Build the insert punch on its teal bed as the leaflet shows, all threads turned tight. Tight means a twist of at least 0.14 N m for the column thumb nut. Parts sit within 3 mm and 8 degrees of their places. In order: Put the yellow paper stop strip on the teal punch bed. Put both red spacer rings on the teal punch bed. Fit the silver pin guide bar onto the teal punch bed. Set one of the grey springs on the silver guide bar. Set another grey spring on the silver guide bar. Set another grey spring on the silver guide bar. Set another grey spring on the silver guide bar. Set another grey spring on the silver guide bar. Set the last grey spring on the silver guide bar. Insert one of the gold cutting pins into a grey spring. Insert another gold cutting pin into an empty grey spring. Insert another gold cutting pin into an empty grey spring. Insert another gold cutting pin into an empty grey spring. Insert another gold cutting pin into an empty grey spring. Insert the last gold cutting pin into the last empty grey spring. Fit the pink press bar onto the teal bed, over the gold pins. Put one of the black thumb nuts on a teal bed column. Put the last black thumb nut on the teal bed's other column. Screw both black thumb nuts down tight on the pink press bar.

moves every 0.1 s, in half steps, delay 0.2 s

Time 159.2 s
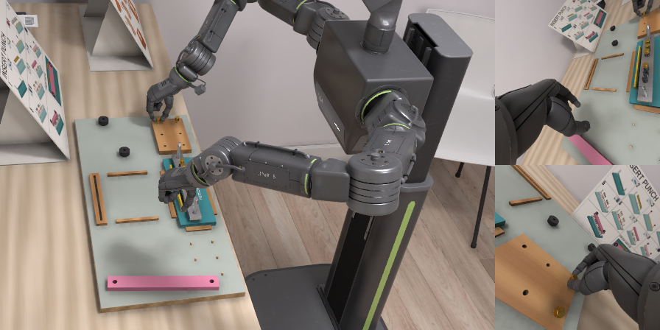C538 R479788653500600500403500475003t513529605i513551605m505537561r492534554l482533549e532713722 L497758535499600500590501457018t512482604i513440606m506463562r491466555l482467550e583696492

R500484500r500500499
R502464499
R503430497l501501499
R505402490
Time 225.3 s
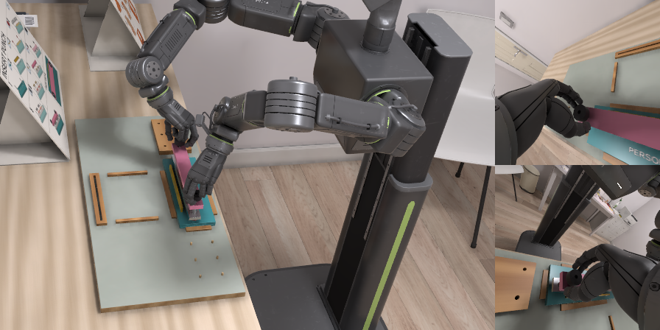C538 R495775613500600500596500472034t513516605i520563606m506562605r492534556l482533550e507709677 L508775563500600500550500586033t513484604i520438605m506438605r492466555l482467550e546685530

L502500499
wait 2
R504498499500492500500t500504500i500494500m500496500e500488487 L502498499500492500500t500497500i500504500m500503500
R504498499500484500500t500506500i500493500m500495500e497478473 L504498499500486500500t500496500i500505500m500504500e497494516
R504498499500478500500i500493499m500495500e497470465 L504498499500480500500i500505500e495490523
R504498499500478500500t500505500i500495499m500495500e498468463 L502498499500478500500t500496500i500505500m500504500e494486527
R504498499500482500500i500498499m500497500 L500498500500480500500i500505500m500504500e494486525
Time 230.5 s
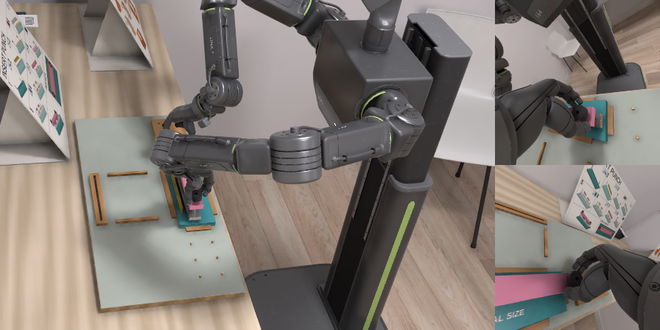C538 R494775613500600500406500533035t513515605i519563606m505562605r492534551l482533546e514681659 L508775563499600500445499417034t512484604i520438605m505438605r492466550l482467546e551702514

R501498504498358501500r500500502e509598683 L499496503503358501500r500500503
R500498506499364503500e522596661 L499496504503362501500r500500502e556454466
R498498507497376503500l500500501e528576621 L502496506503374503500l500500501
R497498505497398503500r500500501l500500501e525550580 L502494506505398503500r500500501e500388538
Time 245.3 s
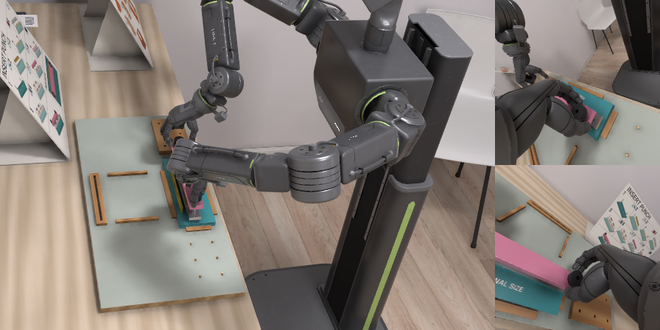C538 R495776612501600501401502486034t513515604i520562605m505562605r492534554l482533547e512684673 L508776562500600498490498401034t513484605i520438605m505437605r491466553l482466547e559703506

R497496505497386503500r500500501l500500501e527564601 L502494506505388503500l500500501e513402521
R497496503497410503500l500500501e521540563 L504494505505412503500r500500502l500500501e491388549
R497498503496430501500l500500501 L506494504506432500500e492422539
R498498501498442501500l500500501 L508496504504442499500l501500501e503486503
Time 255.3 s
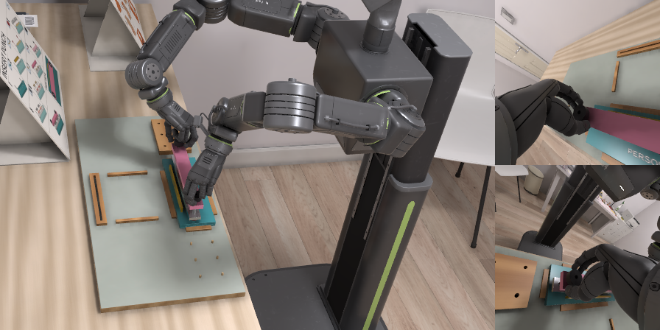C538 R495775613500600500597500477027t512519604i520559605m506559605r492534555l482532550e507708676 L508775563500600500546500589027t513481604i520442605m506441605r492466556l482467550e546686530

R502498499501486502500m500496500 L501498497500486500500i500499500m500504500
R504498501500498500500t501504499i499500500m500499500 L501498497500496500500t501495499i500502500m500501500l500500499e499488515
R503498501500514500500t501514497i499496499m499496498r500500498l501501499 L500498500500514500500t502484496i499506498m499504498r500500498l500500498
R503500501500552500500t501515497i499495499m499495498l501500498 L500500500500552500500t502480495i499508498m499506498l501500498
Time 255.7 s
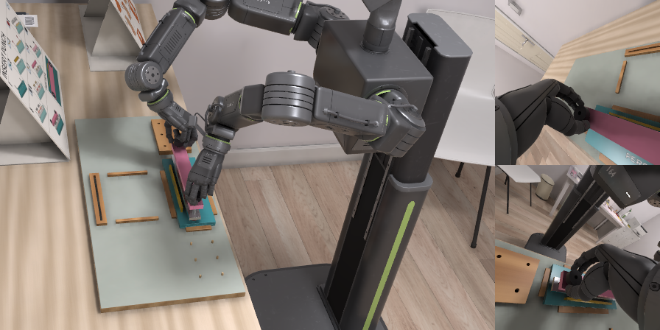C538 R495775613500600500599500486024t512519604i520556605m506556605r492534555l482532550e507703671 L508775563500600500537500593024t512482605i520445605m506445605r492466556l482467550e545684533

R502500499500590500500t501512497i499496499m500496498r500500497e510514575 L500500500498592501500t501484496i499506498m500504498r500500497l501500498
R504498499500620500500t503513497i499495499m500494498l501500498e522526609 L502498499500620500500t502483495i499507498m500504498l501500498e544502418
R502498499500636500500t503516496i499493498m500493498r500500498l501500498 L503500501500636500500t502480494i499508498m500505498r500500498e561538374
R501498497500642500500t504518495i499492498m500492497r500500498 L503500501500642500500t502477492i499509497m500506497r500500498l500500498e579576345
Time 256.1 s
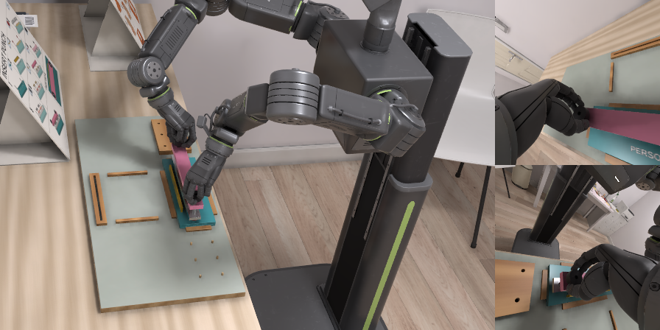C538 R495776613499600500591501458021t511522604i520555605m505555604r492534553l483533548e508703676 L507775563500600500562500578021t512480604i520446605m505446604r492466553l483467548e547682532

R501498497498642501500t504520493i499491497m500491496r500500498l500500498e538478588 L503498501501642502500t503476492i498511497m500508497r500500498l500500498e591598345
R501498497496636501500t504522492i498490496m500490495r500500498l500500498e535468566 L502498499501636504500i498511496r500500498e595598367
R501498497496626501500m499491496r500500498 L502498499501628504500i498512496r500500498l500500498e588584397
R501498497494610500500r500500498l500501498e518398479 L501498497501612504500r500500498e567556435
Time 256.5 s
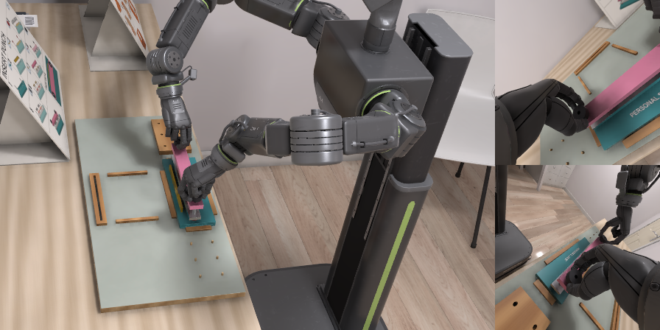C538 R495776613499600503537503407020t512523604i520555605m505555604r492534551l483533546e512702692 L508775563502600500599498515020t512478604i520445605m505445604r492466551l482467546e557689511

R502498499494588500500r500501498e514392453 L501498497502590506500
R504498501495570497500 L502500499501574504500
R504498499497560499500 L500500500501562504500t503478492r499499499l500499499
R502498499497556499500 L500498500501558502500
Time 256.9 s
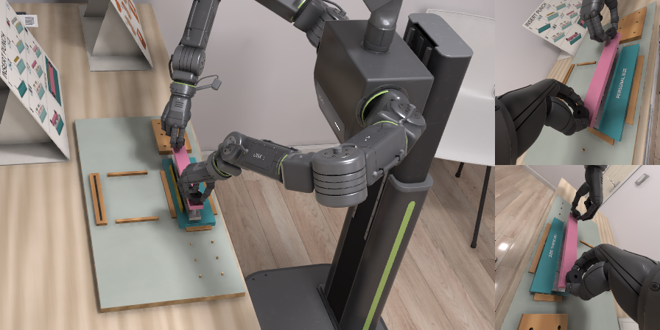C538 R495776613499600501479501402019t514523604i519555604m505553604r492534548l482534544e516689693 L508775563501600500590499457019t512477604i520445605m505445604r492466549l482467544e569699499

R500498500498562501500t502522492m500492497r499501499l500501499 L500498500501560502500e494484508
R500498500499572503500 L500500500500568500500
R497498499499582503500 L500500500501578502500r500499499l500499499
R497498499499592503500e481544487 L502500499501590502500
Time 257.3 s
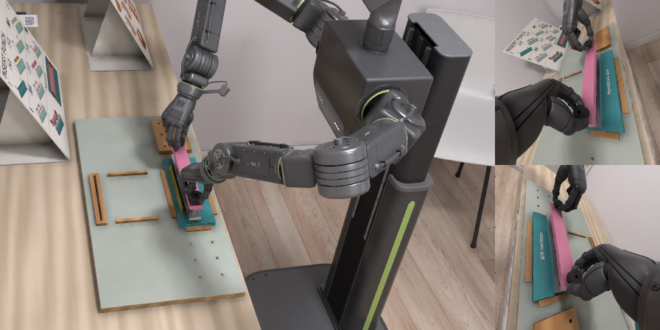C538 R495776613501600501450501413019t511523604i519555604m504555604r492535548l482534543e517690695 L508775563500600499572499430019t513477604i520445605m505445604r491466548l482466543e569695500

R497498499499610503500 L503500501503608501500
R497498499501626502500e464520424 L504500501502626499500
R497498499501636502500e463486384 L504500501504638499500e436560543
R498498501501642502500e473446351 L504498501504644499500
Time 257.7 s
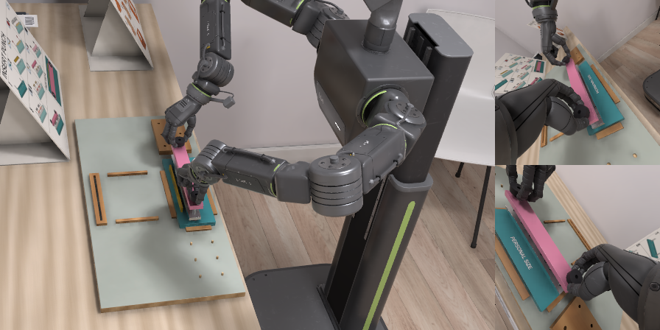C538 R495776613501600500414501448019t511523604i519555604m504555604r491535547l482535543e514698695 L508775563500600498530498405019t513477604i520445605m505446604r491465547l482465543e568704498

R498498501503644503500e489418329 L504500501504644499500e415512579
R499498503503632503500e505418334 L504498501502632499500t501479493r500499499e417486587
R501496502504594505500 L504498501502592499500
L504498501499552498500
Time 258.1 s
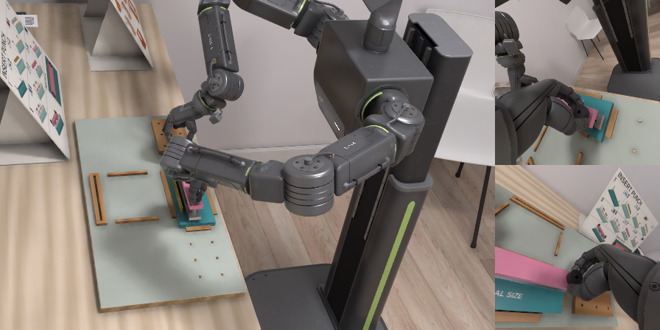C538 R495776613502600499402502521019t510523604i519555604m504554604r491535547l482535543e510693675 L508775563499600500456500410019t513477604i520445605m505445604r491465547l482465543e558712506

hold
hold
hold
R499498503502502499500
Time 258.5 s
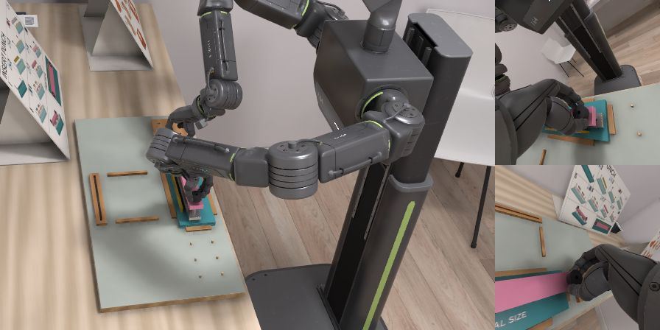C538 R495776613500600499413500549019t510523604i519555604m504554604r491535547l482535543e511686661 L508775563500600501431501428019t512477604i520445605m505445604r492464547l482465542e550709513

hold
Rt506523492i499491498r500501500
R501498502502502499500t504515496i500494499m500495499e502496493 L502500499500502500500t502485496i499508498m500506498e496494506
R501498502502510499500t501504500i500499500m500499500r500500499e504492486 L503500501500508500500t501496499i500502499m500501499e492488513
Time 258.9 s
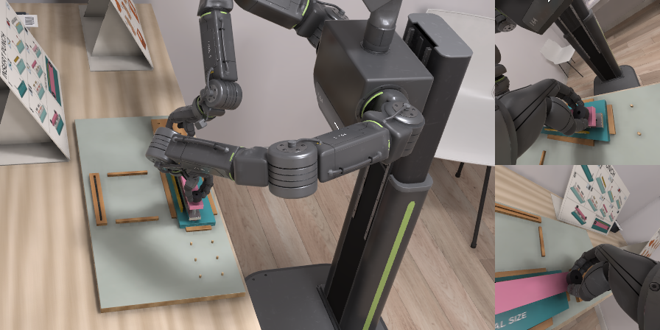C538 R495776613500600500413500550019t510522604i519555604m504554604r491535547l482535543e511686661 L508775563500600500430500428019t511478604i520445605m505445604r492464547l482465542e550709514

R501500502500518500500t499499500i500501500m500501500r500499500e505490477 L501500502498516501500t500501500i500499500m500499500e486480522
R501500502500524500500t499499500i499502500m500502500 L501500502498522501500t500501500i500498500m500498500e482474529
R503500501500524500500t500499499e506492473 L502500499500522500500t500502500i500498500m500498500e481468532
R503500501502518499500t500498500i500503500m500503500 L500500500501518502500t500502500i500498500m500497500
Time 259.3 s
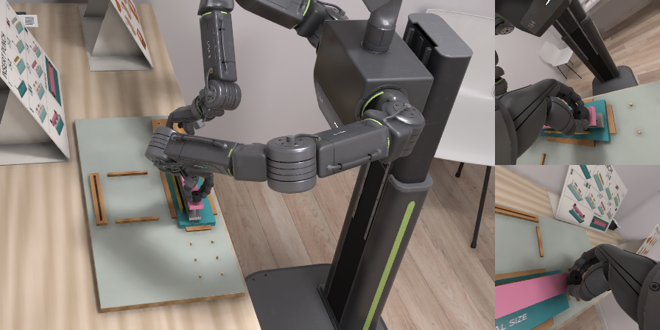C538 R495776613500600500416500555023t510520604i519556605m504555604r491535547l482535543e512685659 L508775563500600500427500432022t511479604i520444605m505444604r492464547l482465542e549707515

R503498501502498499500t501497500m500504500 L499500498501500502500t500505500i500495500m500494500r500500501l500500501e492478515
R503498501500454500500t501497500i500501500 L502498499500454500500t501504500r500502505l500501502e518490477
R503498501500410500500i500501500r500500501l500500501 L502498499500410500500m500497501r500501504l500502505e547508438
R504500501500378500500t501499500i501502500m501502500l500499504e500498595 L502498499500376500500t501501500r500501506l500501503e573526408
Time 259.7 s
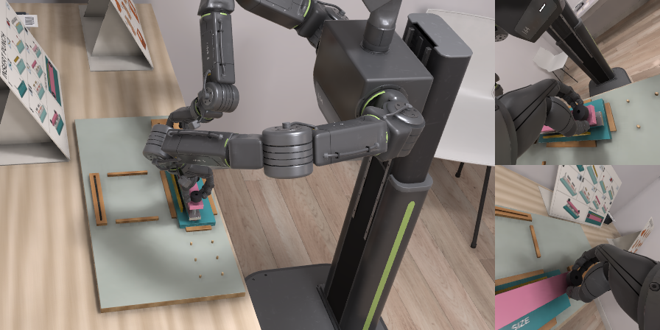C538 R495776613500600500420500560028t510518604i519559605m504559604r491535547l482535543e512684656 L508776563500600500422500437030t511482604i520440605m505440604r492464547l482465543e547703519

R506498500500362500500t502500500i501503500r500499505l500499503e496534639 L502498499500362500500r500501504
R506498500500356500500i501503501m501502501r500499504l501498503e497572674 L503496501502356499500r500501504l501500501e585504419
R503498501498358501500l501499504e509594683 L501496502503356501500r500500502
R499498504499364503500t501500501r500500502e521594664 L501496504503364501500e563466456
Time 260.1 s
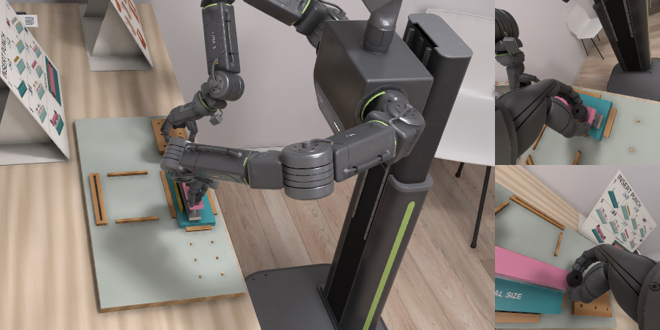C538 R495776613501600501400501501032t511516604i520561605m505561605r492534550l482534546e513683668 L508776563500600499475499403034t512484604i520438605m505438605r492466553l481467546e556704508

R498498507497372503500r500500502e529582631 L501496504503372503500r500500501l500500501
R497498505497392503500e527558592 L502494506505394503500l500500501e508402525
R499498503497414503500r500500502l500500501e521536556 L504494505505416503500l500500501e487392551
R499498503496432501500 L506494504504434501500l500500501e491428537
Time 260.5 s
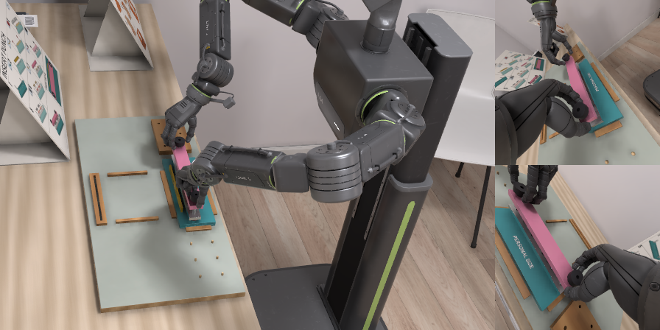C538 R495776613501600502425502434034t512516605i520562606m505562605r492534553l482533549e514696693 L507776562500600497547498412034t512484604i520438605m505438605r492466555l482467548e567698500

R500498500498442501500r500500502 L506496504504444499500l500500501
R500498500498446501500 L505498503504446499500l500500501
R499496498498442501500e499486492 L502498499503440501500l500500501
R499498498500432500500e497524503 L499498496501428502500
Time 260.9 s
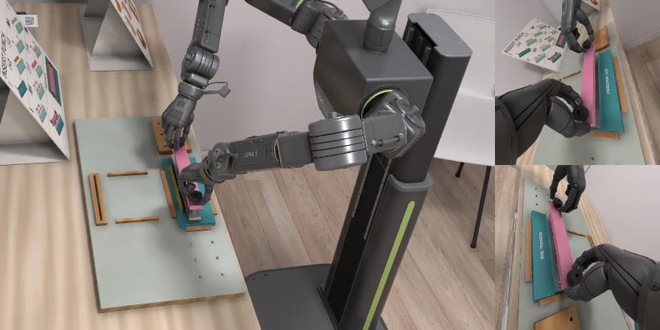C538 R495776613500600501456501410033t512516605i520562606m505562605r492534555l482533550e517699700 L508776563501600499576499435034t512484604i520438605m505438605r492466556l482467549e566686505

R499498498500420500500e493564511 L497496497499416504500
R503498501500406500500 L496496499499402504500
R504498501497386499500 L496496501501386502500
R504498501497370497500 L499496503501372502500e431526551
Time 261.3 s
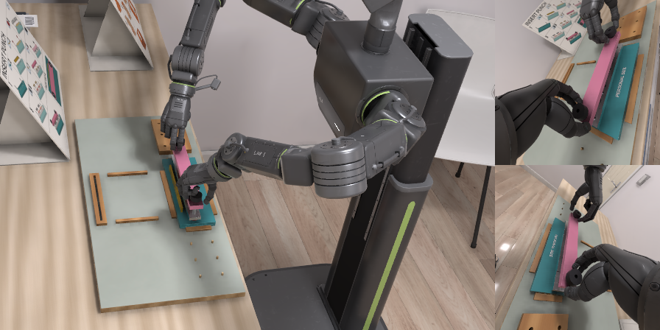C538 R495776613500600502491502400033t512516605i520562606m505562605r492534556l482533550e516700700 L508776563501600499595499468034t512484604i520438605m505438605r492466556l482467549e568696500

R504496499495358497500e463550426 L503498501501362502500e412486584
R505496496495354497500e459528404 L503498501501358502500e403446621
R506496498497354497500e459498383 L503498501498356501500e408418647
R506496498497370499500e467476382 L504496499496370501500e426418645
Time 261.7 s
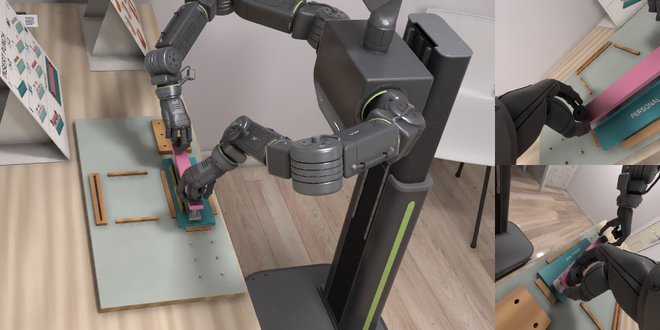C538 R494776613499600502556502417033t512516605i520562606m505562605r492534556l482533550e513712695 L508776563501600501594499535034t512484604i520438605m505438605r492466556l482467549e559700506

R504496499499410498500 L504496499496410501500
R502496499 L504494499496450501500
hold
hold
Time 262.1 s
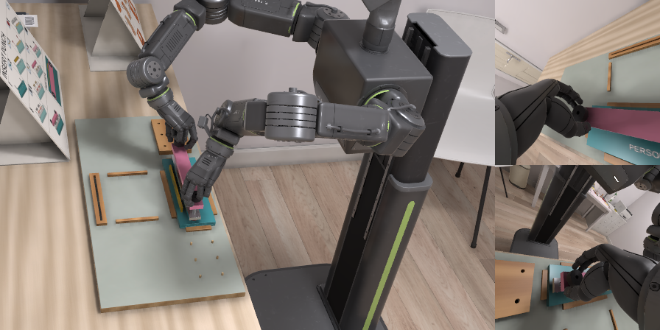C538 R495776613501600500595499468033t512516605i520562606m505562605r492534556l482533550e508710679 L508776563500600501555499584034t512484604i520438605m505438605r492466556l482467549e547688526

L502500499
hold
R502498499501498502500t500506500i500494500m500495500e499492492 L502500499500498500500t500496500i500504500m500505500e499496509
R502496499501490502500e498482482 L504498499500490500500t500495500e497492516
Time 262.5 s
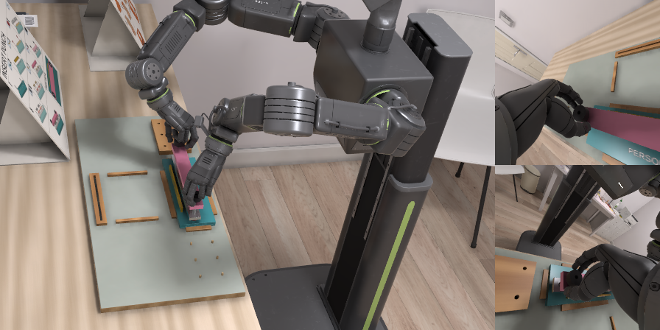C538 R495776613500600500596500472033t512516605i520562606m505562605r492534556l482533550e507710677 L508775563500600500550500587034t512484604i520438605m505438605r492466556l482467549e546687529

R502496499500484500500t500506500i500494500m500494500e499472471 L504498499500484500500i500505500m500505500e495488523
R503496501500478500500t500505500i500495500m500495500e498464463 L502496499500480500500t500496500i500505500m500505500
R503496501500480500500t501508498i499495499m500496499r500500499 L501498497500480500500t500501500i500504500e494488525
R503498501500482500500t501518494i499491497m500493496r500500497l500500498e500472468 L501498497500482500500t501496499i500501500m500502499
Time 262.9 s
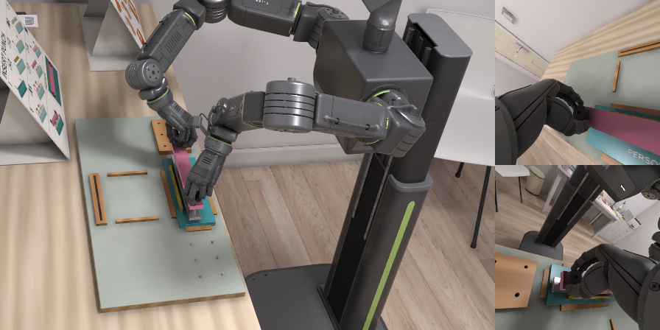C538 R495776613500600500597500477024t513521605i520557606m505557606r492534556l482533550e507707675 L508775563500600500545500589025t512481604i520443605m505443605r492466556l482467549e546686530

R503498501t502524491i498488496m500490495l501500498 Lt501487497i499504499m500505498r500500498l501500499e497486522
R504498499500500500500 L502498499500500500500t502483496i499505498m500506497l501500498
R504496499501524502500t501521492r500500498l501501498 L502498499500524500500t501485497r500500497
R504496499501564502500t501516495i499492498m499493498r500500498 L501498497500564500500t502484496i499505498m500507497l501500498
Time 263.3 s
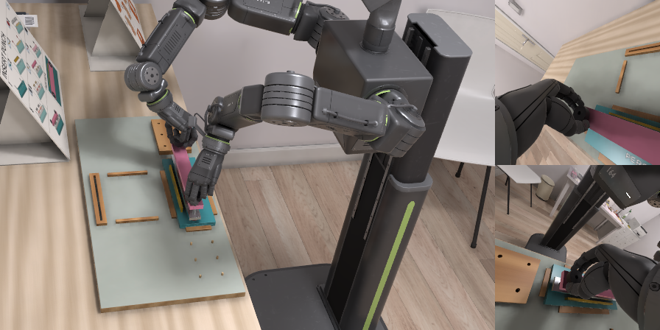C538 R495776613500600500599500486020t513523604i520555605m505556605r492534553l482533548e507703671 L508776563500600500537500593021t512480604i520446605m505446605r492466555l482467549e545684534

R504498499501602502500r500500498l500500498e514520592 L499498498500602500500t502482495i499506498m499508497r500500498l500500498
R504498499500626500500m499493497r500500498l500500498e522530617 L502498499500626500500t502479493i499507498m499508496r500500498e550512403
R501498497498638501500t502518494i498492497m500492497r500500498 L503498501500638500500t502476492i499508498m499509496r500500498l500500498e566550364
R499498498498642501500t503520493i498491497m500491496r500500498l500500498e537496604 L503498501501642502500t501476492r500500498e584584341
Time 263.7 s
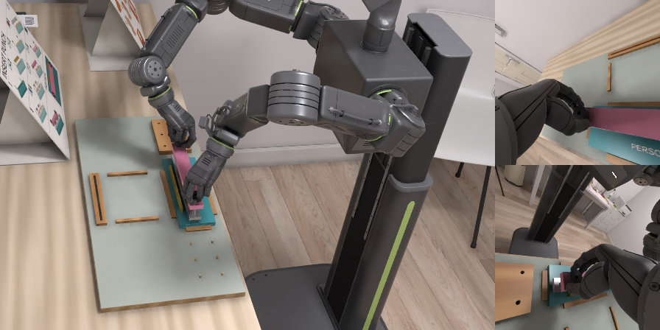C538 R495776613499600501588501453020t512523604i520555605m505556605r492534551l482533546e508702677 L507776563500600500566500575020t513480604i519447604m505447604r492466552l482467546e547682531

R499496498498640501500t503522492i498489496m500490496r500501498 L502498499501640504500t501476492i499511497m500512496r500500498l500499498e593600351
R499496498496632501500t502523491i498488496m500489496l500501498e531458555 L501498497501632504500r500500498e594594378
R499498496496622501500 L501498497499624504500r500499498e580576412
R499498496494602500500r500501499e517396469 L501500497501606504500
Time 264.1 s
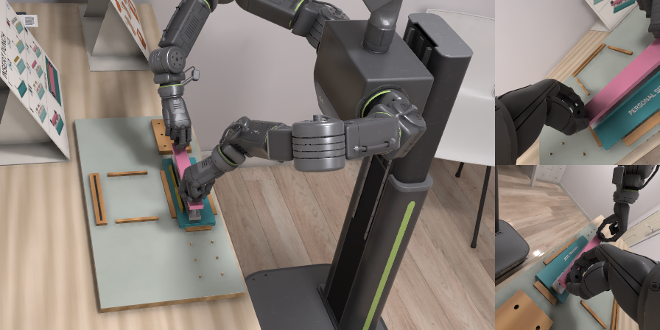C538 R495776613499600503532503405020t513524604i520555605m504556604r492534549l482533544e513702694 L508776563502600500600498509019t513478604i520446605m504446605r492467550l482466544e559691510

R500496500496582499500e513396449 L499500498501586504500e533510474
R502496499497566499500 L500500500503570503500t500477491m501513494r500499499l500499499
R502498499497558499500e501516516 L500500500503560501500
R502498499498558501500m500491496r499501499l500501500 L500500500500558500500e495474510
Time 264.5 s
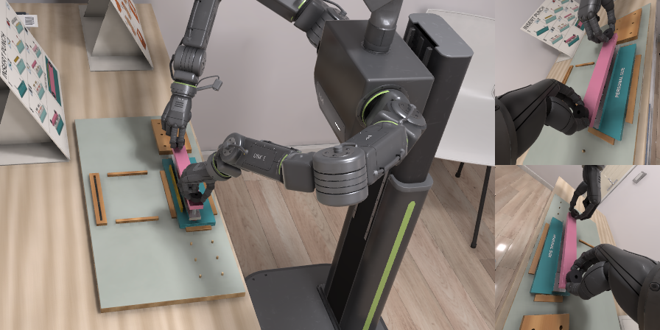C538 R495776613500600501477501403019t514523604i520555605m505555605r492535548l482534543e516689693 L508776563501600499589499454019t514477604i520446605m504446605r492466548l482466544e569699499

R498496501499568503500 L500498500500564500500
R496496501499578503500 L500500500500572500500m499512495r499499499
R496496499499586503500 L500498500503582501500
R496496499499598503500 L502500499502596499500
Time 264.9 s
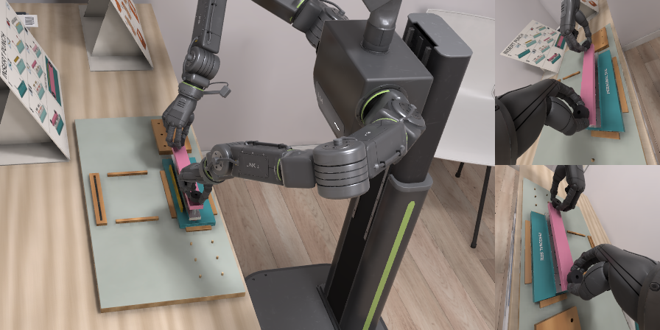C538 R495776613501600501447501415019t511524604i520555605m504556605r491536547l482535543e516692696 L508776563500600499569499428019t513478604i520446605m506446605r492465548l482465543e569696500

R496496499499616503500e468526443 L502500499502616499500e470578510
R498498501499630503500e462504407 L503500501502630499500
R498498501501638502500e465466370 L504500501504640499500t499478492m499513494
R499498503501642502500e478432345 L504500501504644499500
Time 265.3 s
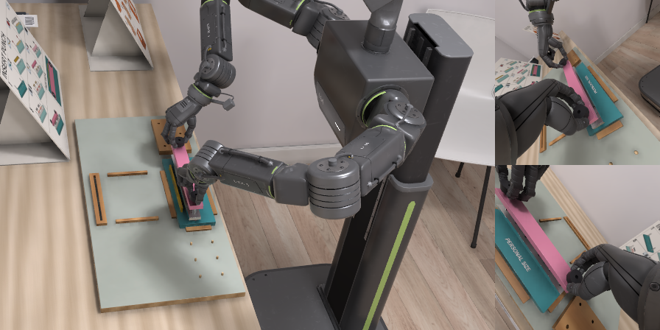C538 R495776613501600500411501455019t512523604i520555605m504556605r491536547l482535543e514700694 L508776563500600498523498403019t514477604i521445605m506445605r491464547l482465543e567706499

R499498503503642501500e495412329 L504500501503644497500e412502584
R499496503503616503500e509422356 L503498501501618497500e424482580
R499496504503576503500 L503498501501576497500
R499496504
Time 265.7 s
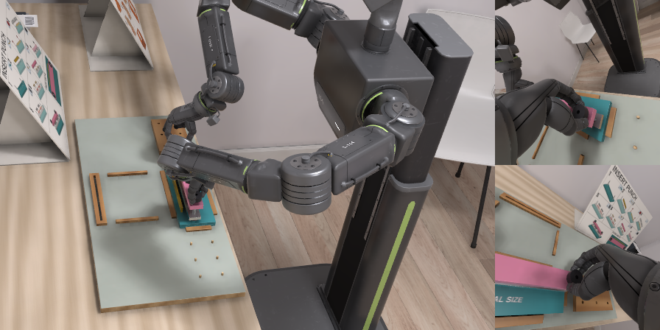C538 R495776613501600499404502528019t512523604i520554605m504555604r491536547l482535543e509693673 L508776563499600500449499414019t512477604i520446605m506445605r491464547l482465543e556712507

hold
hold
hold
R499496504500502500500t504523492i498490497 Lt502479493
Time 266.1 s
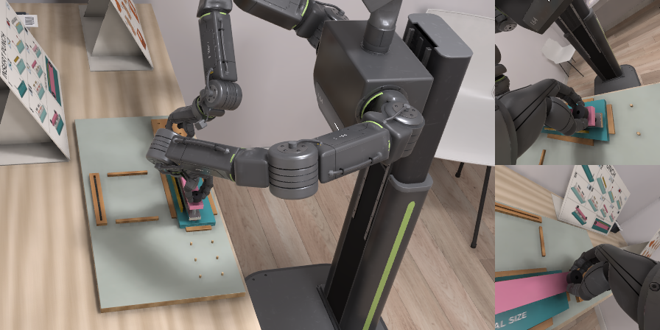C538 R495776613500600500413500550019t511523604i520554605m504555604r491536547l482535543e511687662 L508776563500600501431500428019t511477604i520446605m506445605r491464547l482465543e551709513

R501498504500508500500t502511497i499495499m500496499e503492489 L503500501498508501500t501489498i499505499m499507498e491490511
R501498504500516500500t500499500i500501500m500501500e504488482 L501500502498516501500t501500500i500499500m500500501e486482522
R501498504500520500500e506486475 L501500502498522501500t500501500m500499500e480472530
R501498504500524500500t500499500i500502500m500502500e508486472 L501500502500524500500t500501500i500498500m501498500e480468534
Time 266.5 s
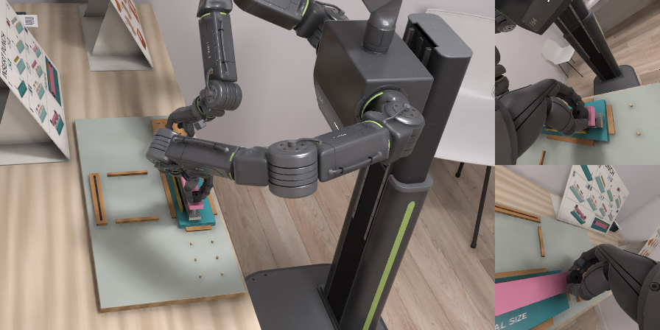C538 R495776613500600500415500552020t512522604i520555605m504556605r491536547l482535543e511687661 L508776563500600500429500429020t511478604i520446605m505445605r491464547l482465543e550709514

R503498501500520500500t500499500i500502500m500502500 L501500502500520500500t499501500i500498500m500498500
R503500501500506500500t500498500i500503500m500504500e508486480 L500498500500506500500t499503500i500497500m500497500e491480518
R502500499500464500500t501495500i500505500m500504500r500500501l500500502e508480506 L502498499500464500500t500505500i500494500m500495500r500502502l500500502e513484487
R500498500500418500500t501496500m501504500r500498505l500498504 L502498499500418500500r500502505l500501503e541500446
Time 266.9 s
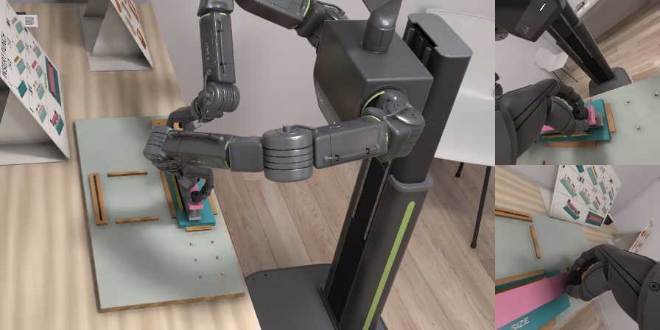C538 R495776613500600500421500561025t511520604i521557605m504558605r491536547l482535543e512685657 L508776563500600500421500438025t512480604i521443605m506442606r491464547l482465543e547704518

R504498501501382497500t501498500r500499504l501497504e504486581 L504500501500382500500t501502500r500501504e569524411
R506498500501364497500i499502500r500498506l501498504e495522630 L503498501500364500500r500500503l501502505
R506500500500356500500l500500502e495564668 L501496502501356502500i499500500r500500502e586504416
R505500503498356501500r500499504l500500502e505592684 L501496502503356501500e581486433
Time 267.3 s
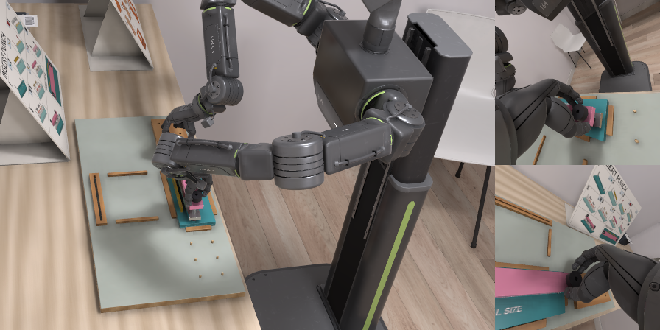C538 R494776613500600500406500533033t512516604i521561605m505562605r491535551l482534546e513681661 L508776563500600499445499416034t512484604i521438605m506438606r491466551l481466545e552703513

R502498506497362503500e517596671 L501496504503362501500r500500502e570474451
R500496506497370503500e528584640 L501496504503368503500l500500501
R497496505497388503500l501500501e527562601 L502494506505388503500r500500502
R497496503497410503500 L502494506505412503500e491388547
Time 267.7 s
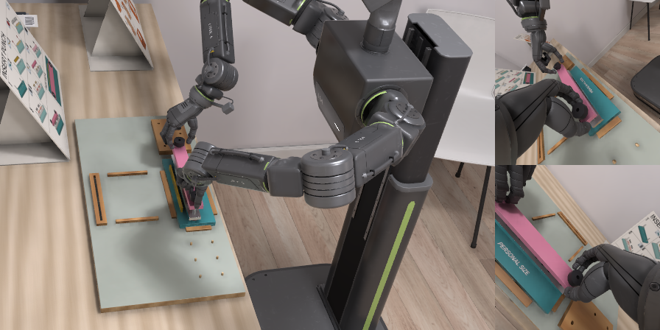C538 R495776613502600501413502450034t512516604i520563605m505562605r491533555l482533549e513692687 L508777562500600497528497404033t512484604i520438605m506438606r491466553l482467549e565702501

R496498501496428501500 L505494503506432500500e489418542
R500498500498440501500e505482503 L507496502504442499500r500500501
R500498500498446501500 L507498502504446499500
R502498499500444500500 L503498501503442501500
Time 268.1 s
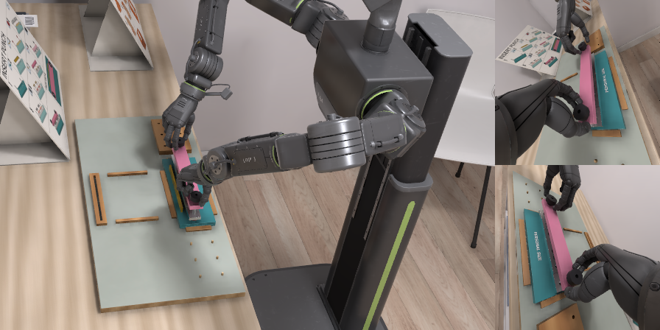C538 R495776613500600501448501414034t512516604i520563605m505562605r491533556l482533550e516698699 L508776563500600499570499429033t512484604i520438605m506438605r491466555l482467550e566687505

R499498498500438500500e497508497 L497498499501434504500
R497498499498430501500e494556513 L496496499499426504500
R500498500498422501500 L497496499501418504500
R503498501497404499500 L498496501501404502500e466534518
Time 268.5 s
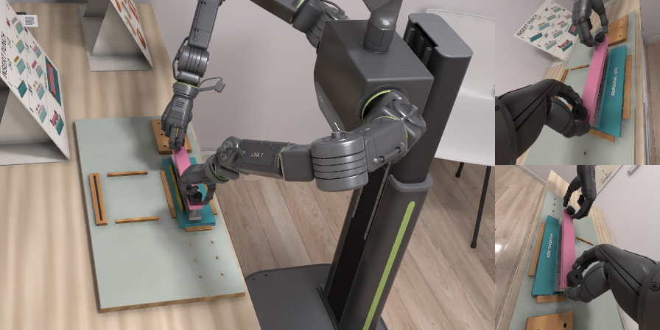C538 R495776613500600502477502403034t512516604i520563605m505562605r491533556l482533550e517694697 L508776563501600500589499454033t512484604i520438605m506438605r491466555l482467550e568693501

R505498503497384499500 L500498500501384502500
R504496499497366499500 L500498500501370502500e423504566
R506496498497358497500e462544418 L501498502501360502500e407466601
R504496499497354497500e459524398 L503498501498356501500e404430634
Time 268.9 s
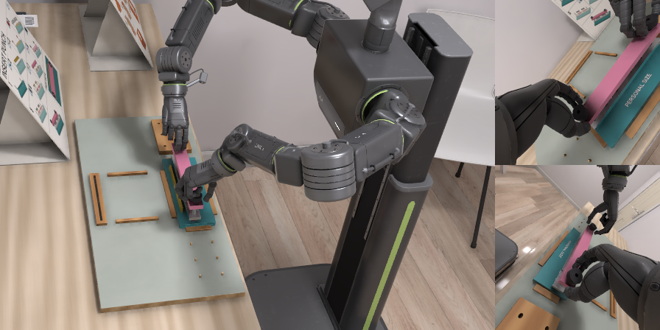C538 R494776614499600502529502404034t512516604i520563605m505562605r491533556l482533550e515707699 L508776563501600500600499506033t512484604i520438605m506438605r491466555l482467550e564699502

R506496498497356497500e462496382 L503496501496356501500e413412656
R504496499497386499500e472484398 L504494499496386501500e439426632
R504496499500428500500 L504494499496428501500
hold
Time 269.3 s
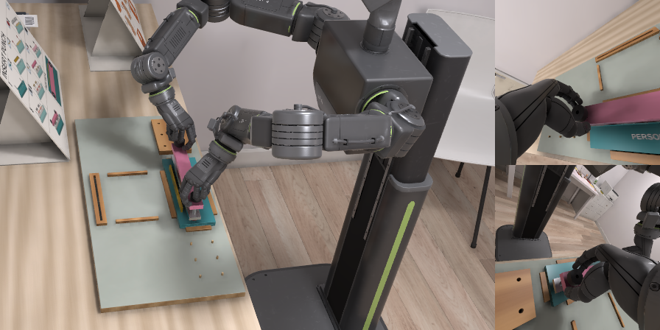C538 R495776613500600500588500452034t512516604i520563605m505562605r491533556l482533550e509712685 L508776563500600502568499573033t512484604i520438605m506438605r491466555l482467550e550692519

hold
hold
hold
R503498501500492500500t500501500e499488484 L502498499500492500500t500499500i500501500m500502500e497494511
